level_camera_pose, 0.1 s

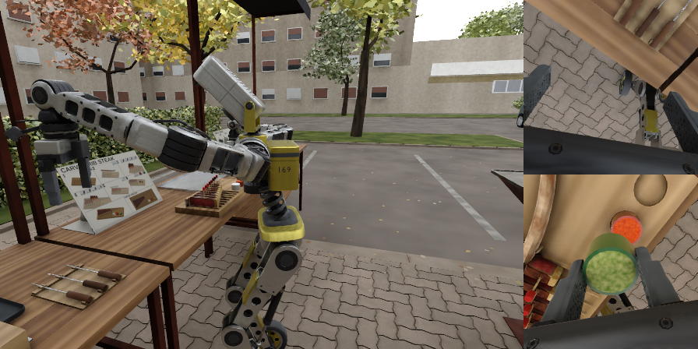R -157 340 1593, 0 100 -1, 88 1 47, 47. L -433 195 615, 0 100 0, -6 0 100, 110. Base. Camera 518, 0 26 97, 100 1 0
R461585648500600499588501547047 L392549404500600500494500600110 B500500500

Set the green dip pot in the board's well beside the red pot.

R469588660500600500589500546042
